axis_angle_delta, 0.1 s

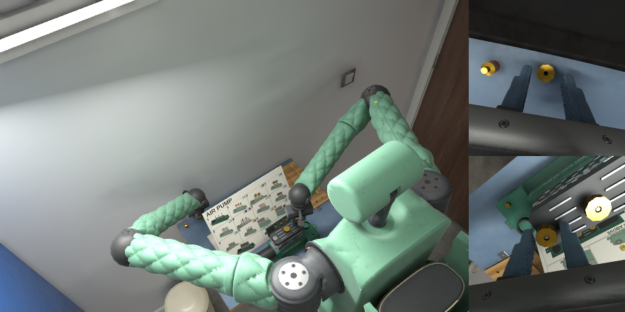R 443 -66 152, 0 0 -100, 33 94 0, 32. L 809 259 52, 27 0 -96, 0 -100 0, 38. Base. Camera -205 496 1636, 58 -28 -76, -53 -84 -10

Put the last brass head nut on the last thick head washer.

right position: 0.0 0.0 0.0; rotation: 0.00 0.00 1.00 27.3
left position: 0.0 0.0 0.0
base: 0.0 0.0 0.0
